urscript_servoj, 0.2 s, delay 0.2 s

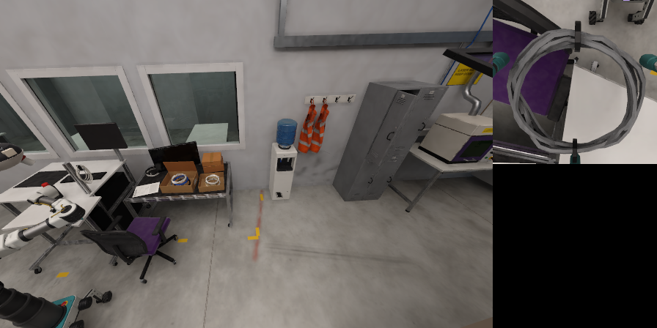R joints 115 75 -104 134 101 -93 -2, 418 -319 1068, 0 0 -100, 50 87 0, 175, tips 0 -95 198, 81 49 199, -86 50 197. Torso joints 401. Base. Camera -882 -1442 2180, 78 -25 -57, -32 -95 -2
servoj([2.0089, 1.3117, -1.8070, 2.3361, 1.7625, -1.6257, -0.0313])
rq_move(0)
set_thumb([0.000, -0.095, 0.198])
set_index([0.081, 0.049, 0.199])
set_middle([-0.086, 0.050, 0.197])
set_torso([0.401])
set_base([0.000, 0.000, 0.0000])

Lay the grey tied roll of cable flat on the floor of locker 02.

servoj([2.0106, 1.3071, -1.8054, 2.3377, 1.7649, -1.6269, -0.0256])
rq_move(15)
set_thumb([-0.002, -0.055, 0.205])
set_index([0.018, 0.018, 0.204])
set_middle([-0.017, 0.013, 0.203])
set_base([-0.053, -0.112, -0.0662])
